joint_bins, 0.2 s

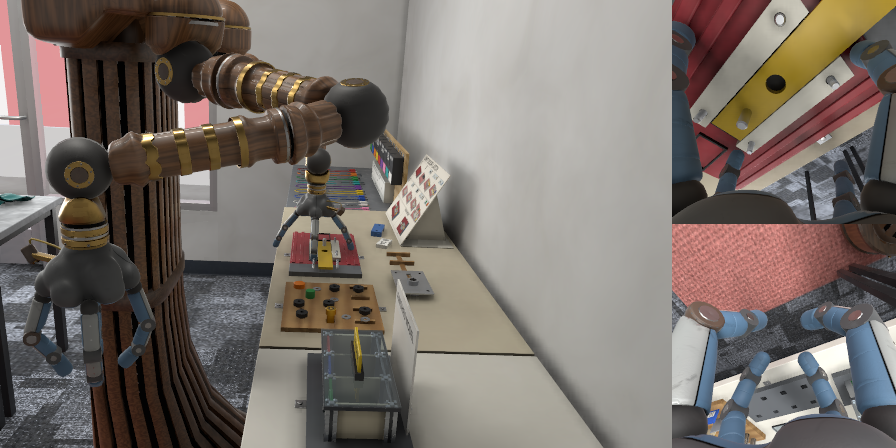R joints 37 87 103 122 100 81 0, 48 -720 199, 0 0 -100, 94 34 0, 60, tips 0 -40 179, 40 0 179, 0 40 179, -40 0 179. L joints 69 84 -136 137 -130 66 -10, 367 294 36, 0 1 -100, 1 -100 -1, 180, tips 0 102 179, 122 0 174, 0 -98 179, -122 0 174. Torso joints 463. Base. Camera 349 -1459 644, 5 96 -29, 100 -3 5

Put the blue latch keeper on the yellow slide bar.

128 128 128 128 128 128 128 78 128 128 128 128 128 128 128 128 128 128 128 128 128 128 128 128 128 128 128 242 128 128 128 136 128 122 128 128 128 122 128 123 128 128 128 128
